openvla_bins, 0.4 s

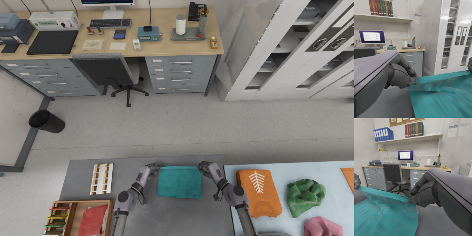R 129 288 799, -68 5 73, -3 -100 4, 0, tips 14 40 125, 20 48 125, 5 48 125, -12 43 56, -28 40 51. L -106 294 794, 64 -1 77, 6 100 -3, 0, tips 14 -42 125, 21 -49 125, 5 -49 126, -12 -43 55, -28 -40 51. Base. Camera 1732, 0 -41 -91

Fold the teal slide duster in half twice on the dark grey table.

128 132 131 128 128 128 0 128 128 128 128 128 128 128 128 128 128 128 128 128 128 128 128 133 132 128 128 128 1 128 128 128 128 128 128 128 128 128 128 128 128 128 128 128 128 128 128
